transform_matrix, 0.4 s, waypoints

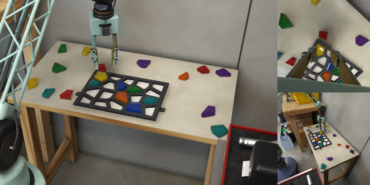R 861 -30 931, -2 -1 -100, 47 -88 0, 63. Camera -609 -572 1935, 77 20 -60, 27 -96 2
matrix: 0.884 0.467 -0.020 0.861 0.466 -0.885 -0.006 -0.030 -0.021 -0.004 -1.000 0.931; gripper: 0.063

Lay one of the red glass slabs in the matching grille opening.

matrix: 0.868 0.497 -0.002 0.913 0.497 -0.868 0.000 0.012 -0.002 -0.001 -1.000 0.911; gripper: 0.066
